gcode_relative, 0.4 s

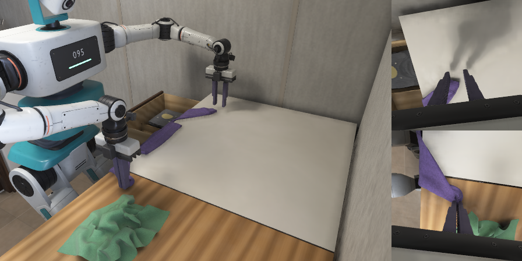R 368 -148 819, 0 0 -100, 99 -12 0, 4. L 468 478 837, 0 0 -100, 99 -12 0, 35. Base. Camera 841 -700 1417, -33 79 -51, 92 38 -1

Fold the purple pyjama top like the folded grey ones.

T1 G91 G1 X0.0 Y0.0 Z0.0 A0.0 B0.0 C0.0 S1.3
T2 G91 G1 X-4.6 Y-11.9 Z36.2 A0.6 B-1.0 C-11.9 S38.1
